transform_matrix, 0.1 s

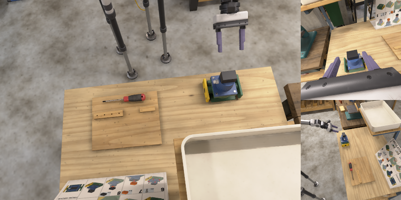R 756 150 248, 77 -30 -56, -36 -93 1, 68. Base. Camera 1072 -254 995, -34 6 -94, 43 90 -9
matrix: 0.524 -0.356 0.773 0.756 -0.188 -0.934 -0.302 0.150 0.830 0.013 -0.557 0.248; gripper: 0.068
base: 0.000 0.000 0.000

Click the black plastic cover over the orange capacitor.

matrix: 0.525 -0.357 0.772 0.755 -0.187 -0.934 -0.304 0.151 0.830 0.015 -0.558 0.250
